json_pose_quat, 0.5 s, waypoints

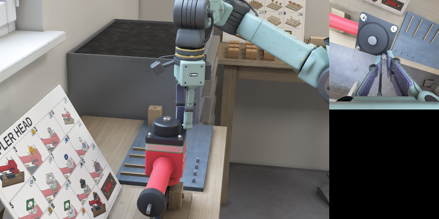R 658 130 200, 0 0 -100, 7 -100 0, 11. Base. Camera 842 1219 628, -11 -93 -34, -99 11 3
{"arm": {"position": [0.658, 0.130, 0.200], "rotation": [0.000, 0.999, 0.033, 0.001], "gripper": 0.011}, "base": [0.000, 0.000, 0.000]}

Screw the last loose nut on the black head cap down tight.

{"arm": {"position": [0.658, 0.130, 0.201], "rotation": [0.000, 0.997, 0.081, 0.001], "gripper": 0.015}}
